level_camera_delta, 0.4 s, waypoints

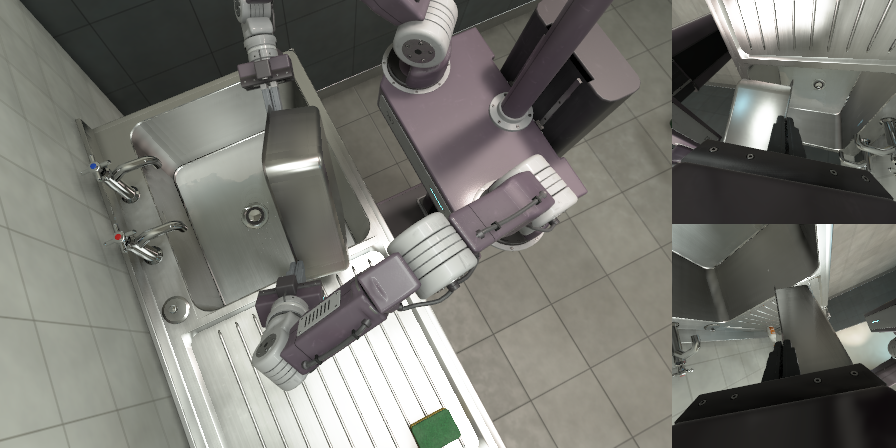R -130 868 474, 20 38 -91, 98 -13 16, 2. L -79 852 157, 0 77 64, -98 13 -16, 2. Camera 1090, 0 96 28, 100 0 0

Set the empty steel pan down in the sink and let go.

R500500498500499507498 L501499499500499507498
